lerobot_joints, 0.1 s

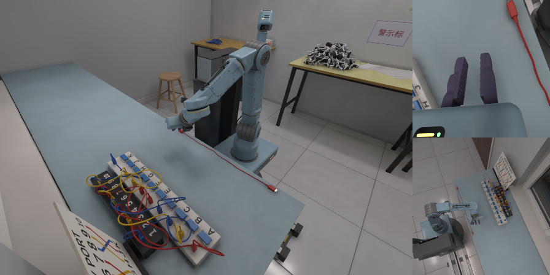R joints 73 5 -22 116 -64 76 -77, -81 -368 88, -64 1 -77, 23 96 -18, 19. Torso joints 176. Base. Camera 478 -782 555, -55 58 -60, 72 70 2
{"j1.pos": 72.6, "j2.pos": 5.2, "j3.pos": -21.6, "j4.pos": 116.0, "j5.pos": -64.2, "j6.pos": 75.6, "j7.pos": -76.7, "grip.pos": 26, "t1.pos": 176.0, "forward.pos": 0.0, "left.pos": 0.0, "turn_left.pos": 0.0}

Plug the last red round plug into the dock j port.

{"j1.pos": 70.9, "j2.pos": 2.7, "j3.pos": -21.3, "j4.pos": 122.8, "j5.pos": -71.5, "j6.pos": 76.4, "j7.pos": -77.5, "grip.pos": 26, "t1.pos": 176.0, "forward.pos": -0.1, "left.pos": 0.0, "turn_left.pos": 0.0}
